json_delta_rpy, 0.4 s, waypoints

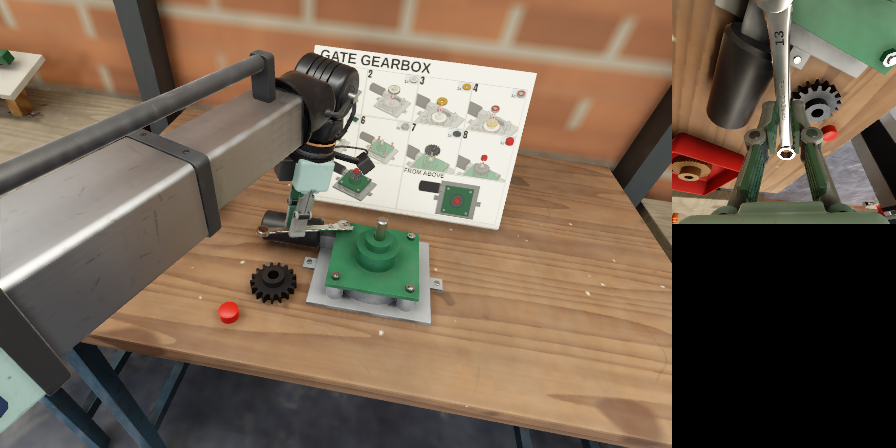R 711 155 83, -21 5 -98, -49 -87 6, 12. Base. Camera 384 -172 512, 59 44 -68, 64 -76 6

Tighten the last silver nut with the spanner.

{"arm": {"position": {"x": 35.0, "y": 36.4, "z": 0.1}, "rotation": {"roll": 0.4, "pitch": -0.4, "yaw": -30.6}, "grip": 0.00}, "base": {"forward": 0.0, "left": 0.1, "turn_left": 0.0}}
